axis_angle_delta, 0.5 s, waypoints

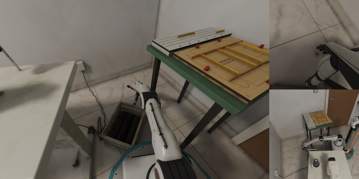R 794 5 84, -30 26 -92, 66 -64 -39, 136, tips 17 0 178, 34 181 160, 5 191 166, -21 178 161, -44 141 149. Base. Head -8 45. Camera 23 145 1090, 70 -10 -71, -14 -99 0

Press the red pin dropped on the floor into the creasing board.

position: 2.8 -4.5 -0.8; rotation: -0.38 -0.57 -0.72 18.3; thumb: 0.0 -0.1 0.0; index: 0.0 0.0 0.0; middle: 0.0 0.0 0.0; ring: 0.0 0.0 0.0; little: -0.1 0.5 -0.2
head: -0.1 0.0
